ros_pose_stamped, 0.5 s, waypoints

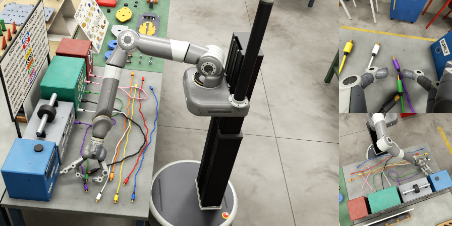R 617 313 36, 22 62 -75, 98 -16 15, 32, tips 0 -29 158, 30 125 157, 0 26 160, -30 123 159. Base. Camera 465 1417 1490, -13 -73 -67, -99 8 9
pose: {position: {x: 0.6172, y: 0.3130, z: 0.0360}, orientation: {x: -0.696, y: -0.626, z: -0.308, w: 0.170}}
gripper: {position: 0.0323}
thumb: {thumb_x: 0.0000, thumb_y: -0.0291, thumb_z: 0.1581}
index: {index_x: 0.0303, index_y: 0.1248, index_z: 0.1569}
middle: {middle_x: 0.0000, middle_y: 0.0264, middle_z: 0.1597}
ring: {ring_x: -0.0303, ring_y: 0.1227, ring_z: 0.1589}
base: {forward: 0.0000, left: 0.0000, turn_left: 0.000}

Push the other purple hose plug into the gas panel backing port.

pose: {position: {x: 0.6163, y: 0.3122, z: 0.0349}, orientation: {x: -0.651, y: -0.671, z: -0.297, w: 0.196}}
gripper: {position: 0.0321}
thumb: {thumb_x: 0.0000, thumb_y: -0.0290, thumb_z: 0.1581}
index: {index_x: 0.0303, index_y: 0.1243, index_z: 0.1565}
middle: {middle_x: 0.0000, middle_y: 0.0270, middle_z: 0.1599}
ring: {ring_x: -0.0303, ring_y: 0.1249, ring_z: 0.1567}
